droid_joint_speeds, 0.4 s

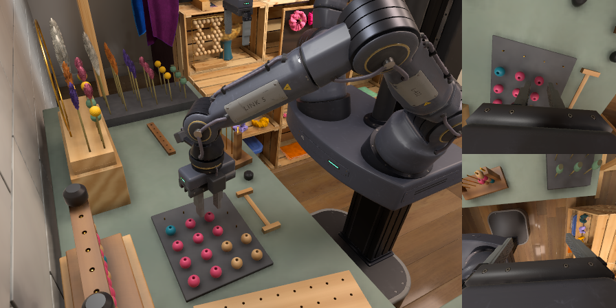R joints 15 -19 -13 116 -23 74 -23, 230 -402 252, 1 0 -100, 0 -100 0, 110. L joints -10 54 10 82 -34 55 -42, 534 65 53, 0 0 -100, -99 -17 0, 34. Torso joints 481. Base. Camera 737 580 612, -36 -72 -60, -90 44 1

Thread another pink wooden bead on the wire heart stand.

[0.00, 0.00, 0.00, 0.00, 0.00, 0.00, 0.00, 0.00, 0.01, 0.05, -0.02, 0.00, -0.02, -0.06, 0.01, 0.69, 0.000, 0.000, 0.000, 0.000]
